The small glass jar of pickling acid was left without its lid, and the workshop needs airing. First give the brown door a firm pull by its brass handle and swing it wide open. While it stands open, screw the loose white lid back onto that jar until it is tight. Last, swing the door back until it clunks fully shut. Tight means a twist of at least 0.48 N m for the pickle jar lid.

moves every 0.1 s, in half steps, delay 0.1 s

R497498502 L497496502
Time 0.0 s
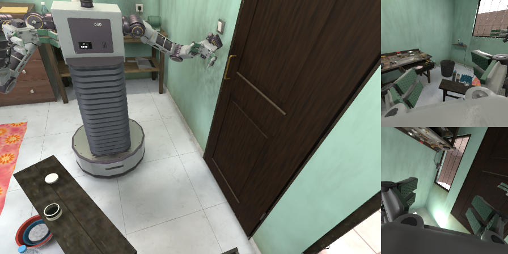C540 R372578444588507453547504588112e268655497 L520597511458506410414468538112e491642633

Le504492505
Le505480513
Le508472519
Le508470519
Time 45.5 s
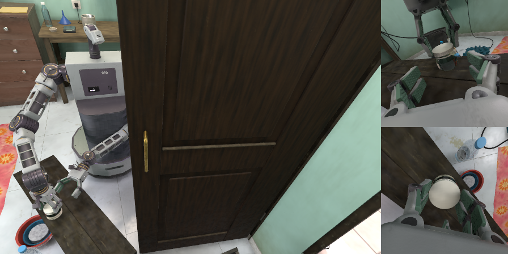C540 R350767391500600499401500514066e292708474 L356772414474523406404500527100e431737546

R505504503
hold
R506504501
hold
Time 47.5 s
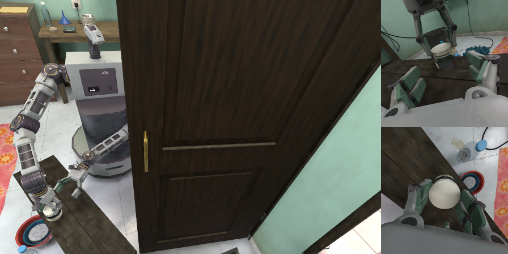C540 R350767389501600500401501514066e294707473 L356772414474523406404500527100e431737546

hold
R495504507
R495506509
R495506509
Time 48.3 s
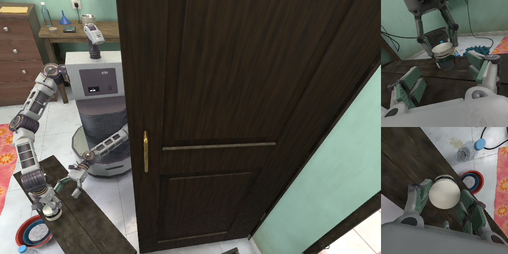C540 R349767390500600499401501515066e292707474 L356772414474523406404500527100e431737546

R501504507501494502500
R504504505501492502500
R502506503501498502500
R500504503501504502500
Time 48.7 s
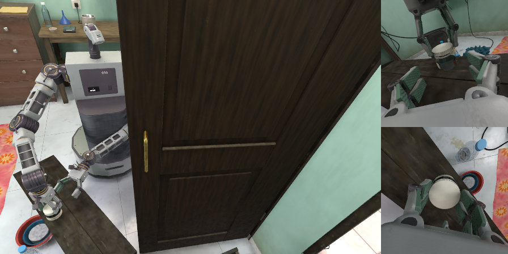C540 R350767390500600499401500512066e292707474 L356772414474523406404500527100e431737546

R501504504500508500500
R502504503500504500500
R503504500501496502500
R502504499501492502500
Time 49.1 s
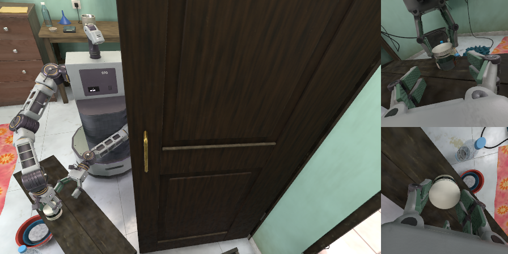C540 R350767390500600500401500515066e293707474 L356772414474523406404500527100e431737546

R501504502500496500500
R500504503499504498500
R500504503500508500500
hold
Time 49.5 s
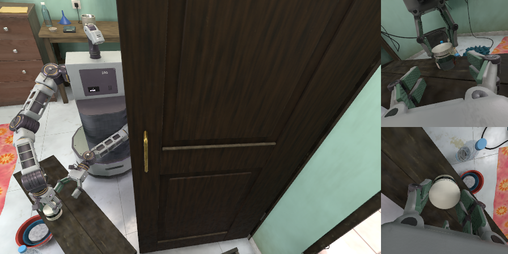C540 R350767390500600500401500513066e293707473 L356772414474523406404500527100e431737546

R498504501498498501500
R498504501498494501500
hold
hold
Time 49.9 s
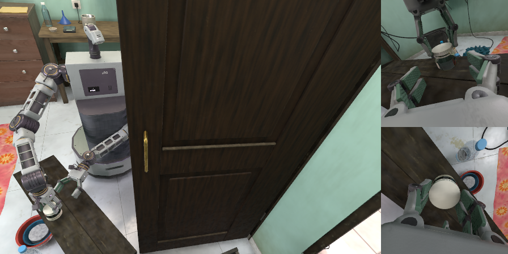C540 R350767390501600500401501513066e293707473 L356772414474523406404500527100e431737546

hold
R500506503500504500500
R500508503500508500500
R500508503501514502500
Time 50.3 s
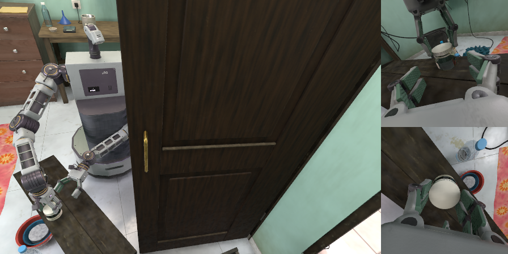C540 R350767390501600500401501514066e293707473 L356772414474523406404500527100e431737546

R498508501500522503500
R497510502501538502500
R497510502500552500500
R498510504500558503500
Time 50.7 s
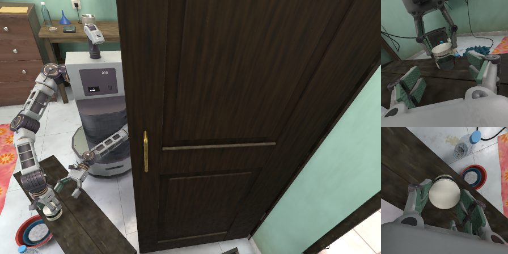C540 R350767390501600500406501535066e293707473 L356772414474523406404500527100e431737546

R497508502501558502500
R497510502501558502500
R497510502501558502500
R497508502501558502500
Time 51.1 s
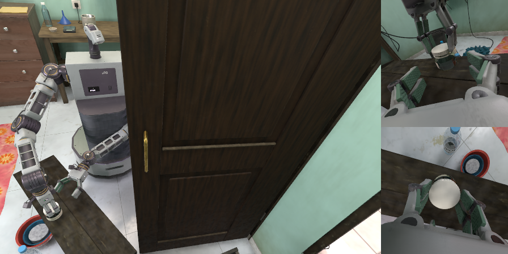C540 R350767390500600499429501571066e294708474 L356772414474523406404500527100e431737546

R497508502501558502500
R497510502501558502500
R497510502500558500500
R495510504502558499500
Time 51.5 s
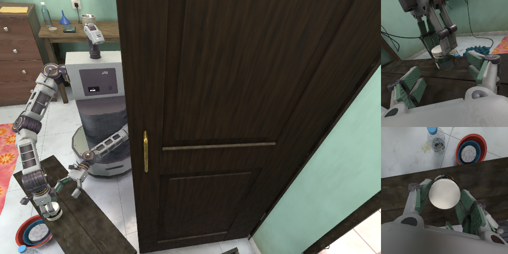C540 R350767390500600499464501593066e295709474 L356772414474523406404500527100e431737546

R495510504503558500500
R497510502503558500500
R498510504501558502500
R497508505500558500500
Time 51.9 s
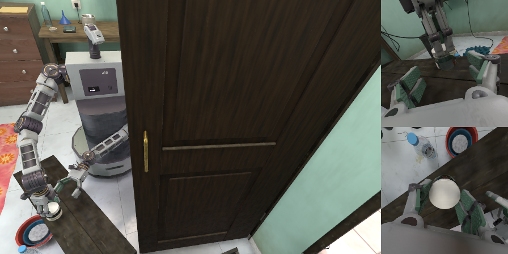C540 R350767389500600500506500600066e296710475 L356772414474523406404500527100e431737546

R495508504502558499500
R495510504502558499500
R497510505503558500500
R497510505502558499500
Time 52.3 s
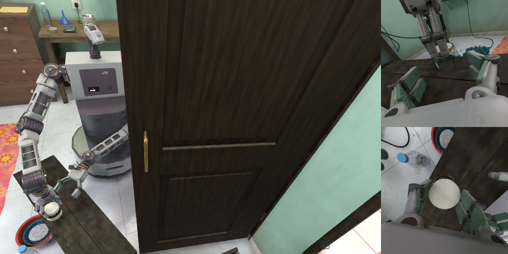C540 R350768389500600499546501589066e296712475 L356772414474523406404500527100e431737546

R497510505502558499500
R497510505501558502500
R497510505503558500500
R497510505502558499500
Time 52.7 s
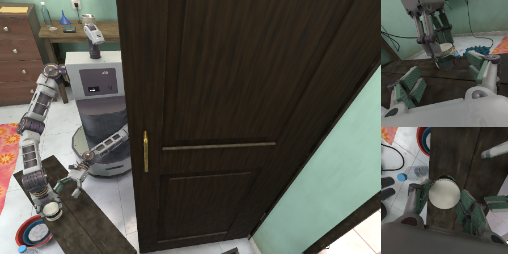C540 R350768389500600499578501562066e298713476 L356772414474523406404500527100e431737546

R497510505502558499500
R497510505502558499500
R497512505500558500500
R498512504500558500500
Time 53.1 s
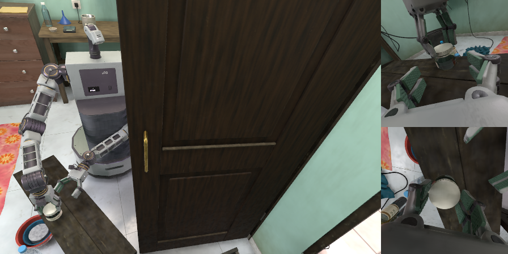C540 R350768389500600500596500529066e299714477 L356772414474523406404500527100e431737546

R498510504502558499500
R498510504502558499500
R498512507500558500500
R498512507500558500500
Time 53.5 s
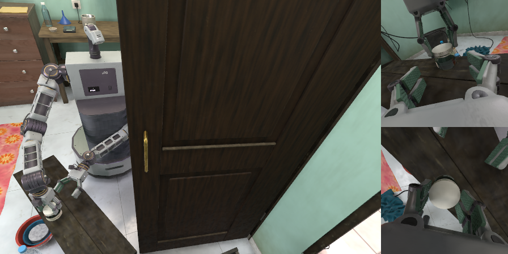C540 R350768389500600500598500483066e300715477 L356772414474523406404500527100e431737546

R498510504502558499500
R498510504502560499500
R499512506500558500500
R498512507500558500500
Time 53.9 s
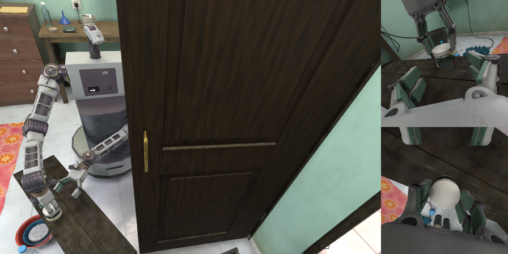C540 R350768389500600500585500448066e302716478 L356772414474523406404500527100e431737546

R497512505500558500500
R498512504500558500500
R499512506500558500500
R499512506500558500500
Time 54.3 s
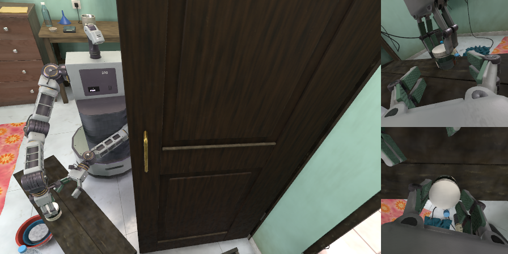C540 R350768389500600500552500415066e303717478 L356772414474523406404500527100e431737546

R499510506499558498500
R499512506500558500500
R499512506500548500500
R499512506500538500500
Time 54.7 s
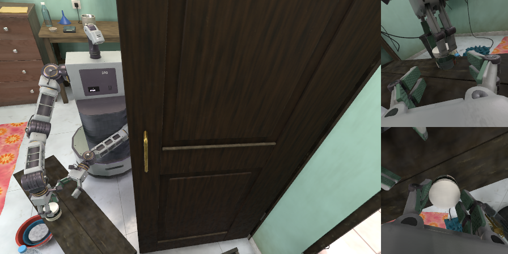C540 R350768389500600500513500401066e305718479 L356772414474523406404500527100e431737546

R501510504499522498500
hold
hold
hold
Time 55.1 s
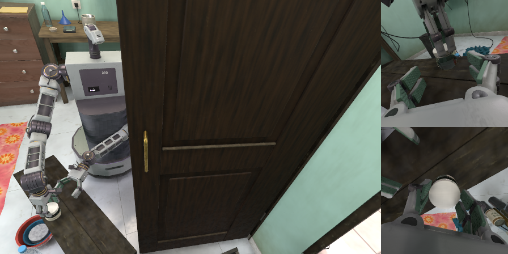C540 R349768390500600501501501400066e305719480 L356772414474523406404500527100e431737546

Le507490489
Le512484483
L500496500e512482480
L499498498e508482481
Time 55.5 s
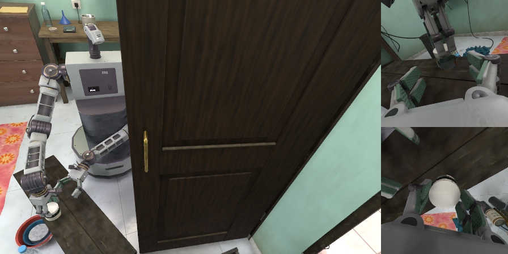C540 R349768390500600501500501400066e306719480 L356772414474523406404500527100e433735544

R502500503 L495502474e481476469
R504488505e486494495 L488508446e450462453
R505476513e475492494 L483508440e433458453
R507468522e475494497 L485502445
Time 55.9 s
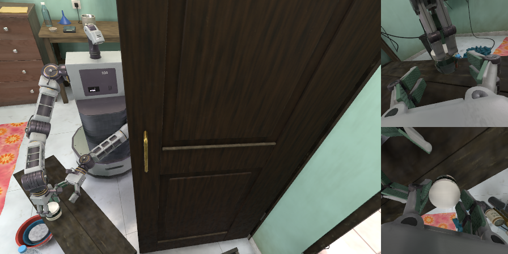C540 R350768390500600500500500400066e304719480 L355774408474523406404500527100e429730538

R511470530e476496499 L490502465501500502500
R513480536e474498500 L496500485
R512484534e477498500 L502498499500500500486
R510488525e484496500 L500496503500500500500
